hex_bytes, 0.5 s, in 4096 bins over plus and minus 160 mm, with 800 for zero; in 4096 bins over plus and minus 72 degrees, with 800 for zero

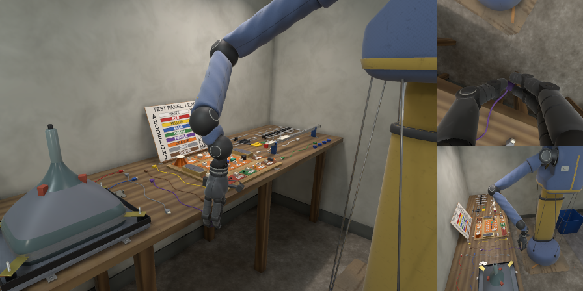R -10 512 814, -6 100 6, -34 3 -94, 5, tips 0 -16 177, 15 8 177, -15 15 178. Base. Camera 1232, 0 29 96, 100 0 0

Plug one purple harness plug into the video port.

8F8871B2C86F6EE803FFF8008167FF800800800800800800800800800
